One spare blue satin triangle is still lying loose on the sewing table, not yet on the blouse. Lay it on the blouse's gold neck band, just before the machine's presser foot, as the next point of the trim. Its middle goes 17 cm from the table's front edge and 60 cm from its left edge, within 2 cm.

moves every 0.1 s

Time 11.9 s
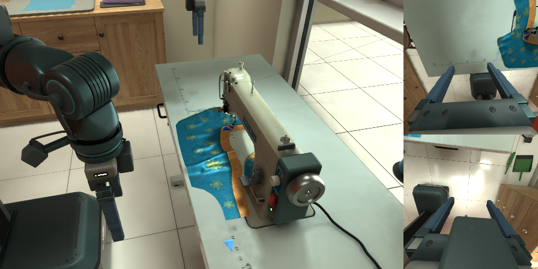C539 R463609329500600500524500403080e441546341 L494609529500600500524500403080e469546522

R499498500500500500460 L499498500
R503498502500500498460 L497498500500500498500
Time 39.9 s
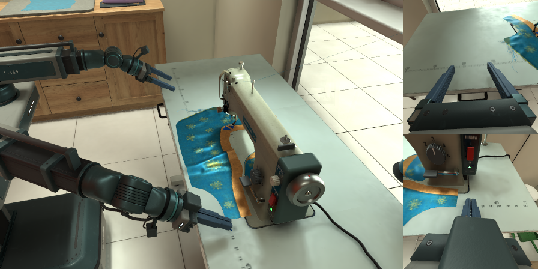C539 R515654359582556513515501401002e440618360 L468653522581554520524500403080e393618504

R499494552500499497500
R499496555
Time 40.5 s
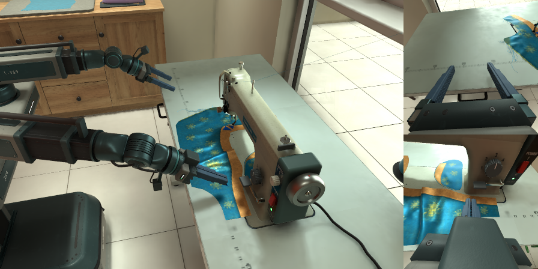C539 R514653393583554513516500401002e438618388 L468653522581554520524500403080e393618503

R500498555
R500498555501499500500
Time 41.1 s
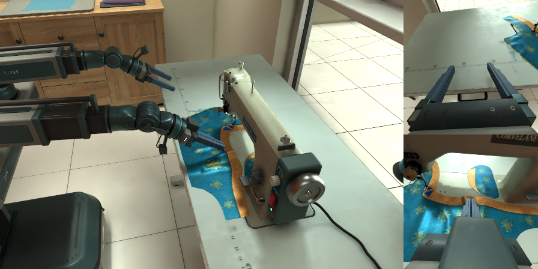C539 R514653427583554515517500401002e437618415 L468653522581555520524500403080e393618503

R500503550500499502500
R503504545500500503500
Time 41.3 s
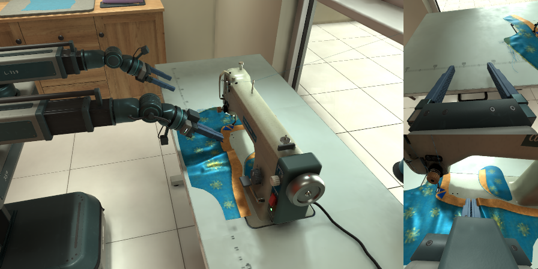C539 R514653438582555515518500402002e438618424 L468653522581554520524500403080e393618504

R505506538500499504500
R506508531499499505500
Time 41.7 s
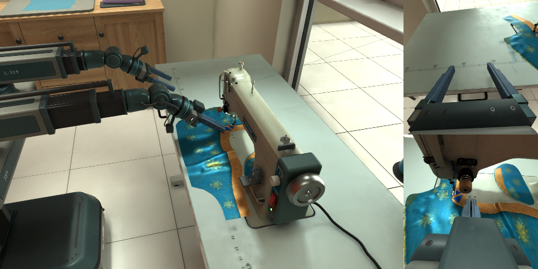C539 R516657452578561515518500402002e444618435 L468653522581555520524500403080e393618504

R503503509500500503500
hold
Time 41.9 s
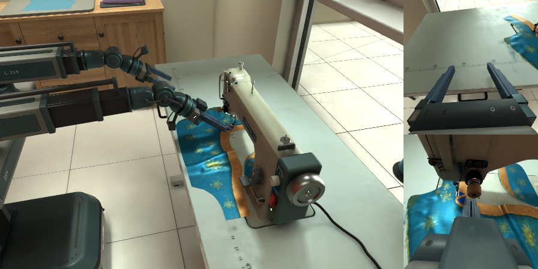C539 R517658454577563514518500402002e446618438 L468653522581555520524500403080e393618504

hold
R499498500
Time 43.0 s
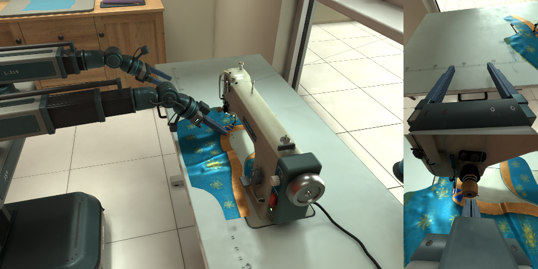C539 R518661453572568514519500402002e449618437 L468653522581554520524500403080e393618504

R500504500499500504500
R499498500500500500500
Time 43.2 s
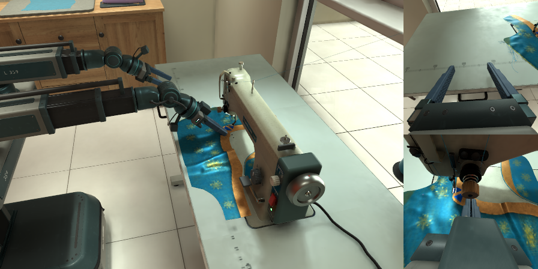C539 R518662453571569513519500402002e450618437 L468653522582554520524500403080e393618504

R499499500
R500499500500500500500
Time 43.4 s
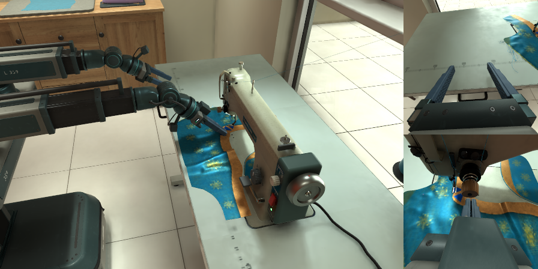C539 R518662453571569514519500402002e449618437 L468653522581554520524500403080e393618504

hold
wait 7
R499499500500500500518
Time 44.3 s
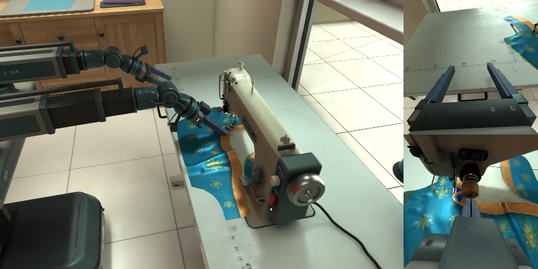C539 R518662453571569514519500402002e449618437 L468653522581554520524500403080e393618504

hold
hold
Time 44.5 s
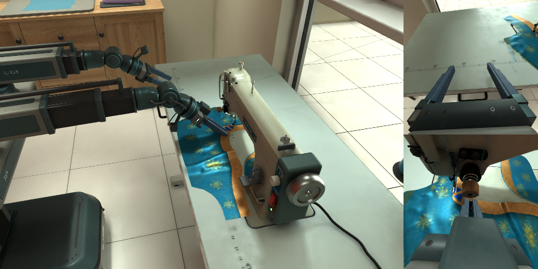C539 R518662453571569514519500402015e449618437 L468653522581554520524500403080e393618504

hold
hold
hold
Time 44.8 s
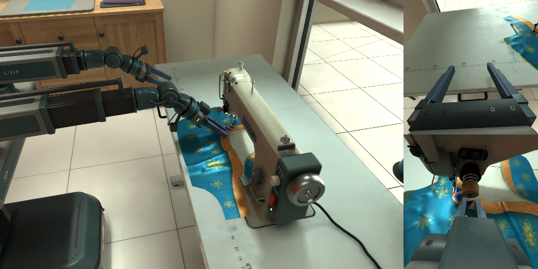C539 R518662453571569514519500402019e449618437 L468653522581554520524500403080e393618504

R498495500500500498500
R496489499501500494500
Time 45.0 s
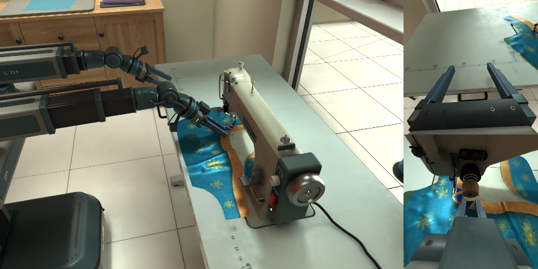C539 R517661453573567514519500402020e449618437 L468653522581555520524500403080e393618504

R485482497502500490500
R468478494502500488500
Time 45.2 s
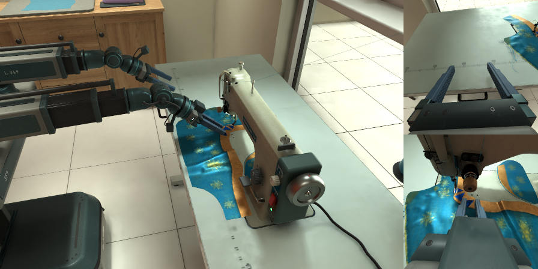C539 R514657452577562515519500402020e444618436 L468653522581554520524500403080e393618504

R456480493502500489540
R452484492501500492540
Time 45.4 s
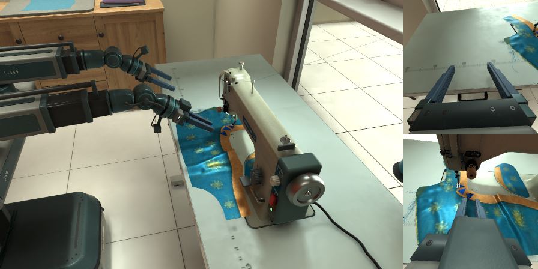C539 R504654450581556515519500402020e432618433 L468653522581554520524500403080e393618504

R457490492501500495540
R463494493501500497540
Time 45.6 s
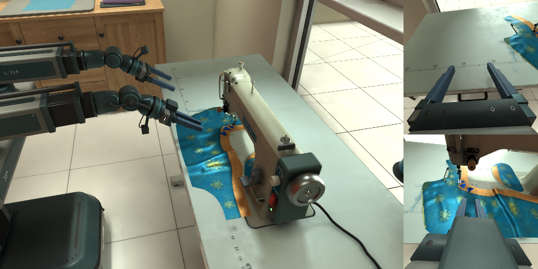C539 R495652448583553516519500402024e422618431 L468653522581554520524500403080e393618504

R473496495501500499540
R486498498500500499540
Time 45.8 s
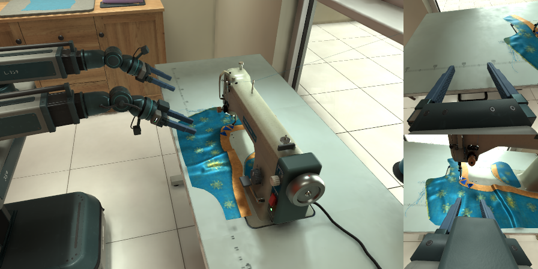C539 R491652447583553516519500402052e416618430 L468653522581554520524500403080e393618504

R496499500500500500535
R500499500
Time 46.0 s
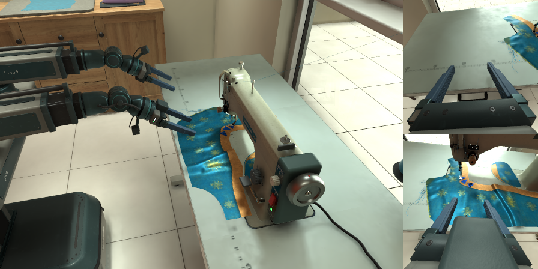C539 R490652448583553516519500402072e415618430 L468653522581554520524500403080e393618504

hold
hold
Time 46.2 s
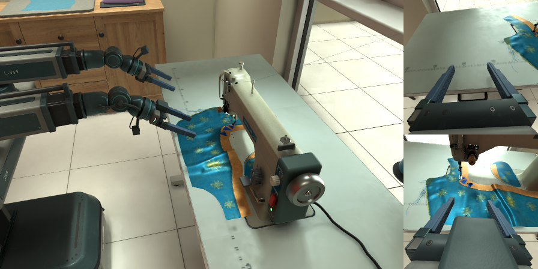C539 R491652447583553516519500402080e415618429 L468653522581554520524500403080e393618504

hold
hold
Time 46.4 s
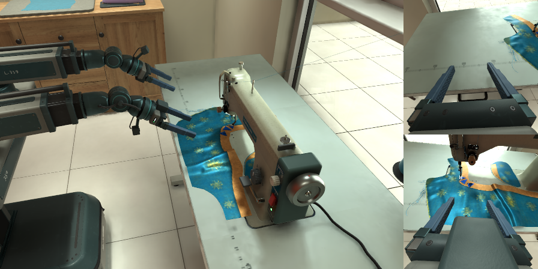C539 R491652447583553516519500402080e415618429 L468653522581554520524500403080e393618504

hold
hold
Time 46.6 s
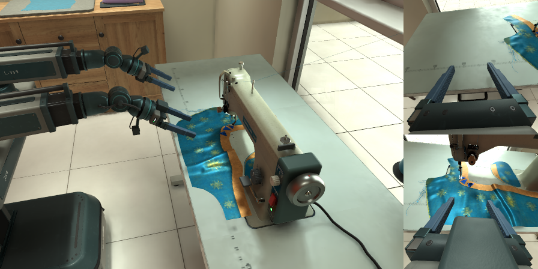C539 R491652447583553516519500402080e415618429 L468653522581554520524500403080e393618504

hold
hold
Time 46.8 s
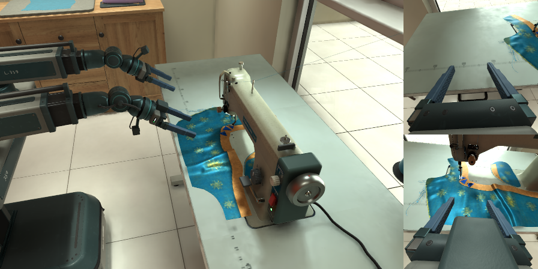C539 R491652447583553516519500402080e415618429 L468653522581554520524500403080e393618504

done
